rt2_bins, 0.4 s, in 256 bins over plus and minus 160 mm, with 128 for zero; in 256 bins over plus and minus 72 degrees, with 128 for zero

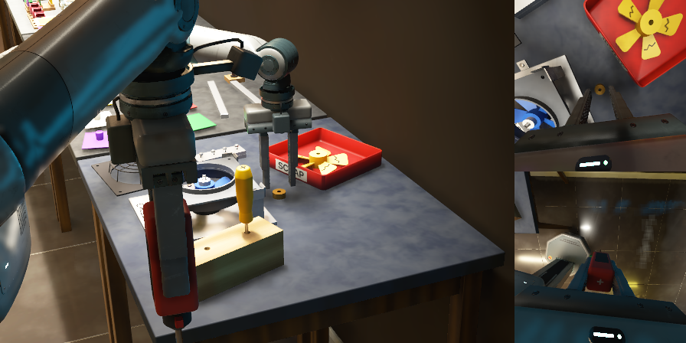R 367 -332 357, 1 0 -100, 17 -99 0, 42. L 535 516 37, 0 0 -100, 99 12 0, 42. Base. Camera 422 -1021 777, 4 91 -42, 100 -6 -3

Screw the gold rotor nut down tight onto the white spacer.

0 128 128 128 128 128 128 193 127 128 111 128 128 128 171 128 128 128
